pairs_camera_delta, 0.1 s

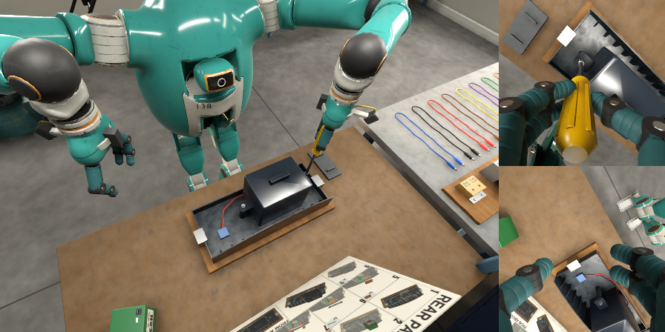R -260 16 493, -6 55 83, 4 -83 56, 55, tips 0 -37 146, 12 35 147, -12 35 147. L 179 -60 620, -6 55 83, -39 76 -52, 13, tips 0 15 143, 12 -14 145, -12 -17 146. Base. Camera 742, 6 -55 -83

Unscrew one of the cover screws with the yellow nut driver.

R: position x=+0 y=+0 z=+0 grip=+1 thumb thumb_x=+0 thumb_y=+0 thumb_z=+0 index index_x=+0 index_y=+0 index_z=+0 middle middle_x=+0 middle_y=+0 middle_z=+0 | L: position x=+1 y=+0 z=-1 rotation rx=+1.2 ry=-15.8 rz=-23.7 grip=-13 thumb thumb_x=+0 thumb_y=-28 thumb_z=-16 index index_x=+0 index_y=+22 index_z=-11 middle middle_x=+0 middle_y=+27 middle_z=-13 | base forward=+0 left=+0 turn_left=+0.0
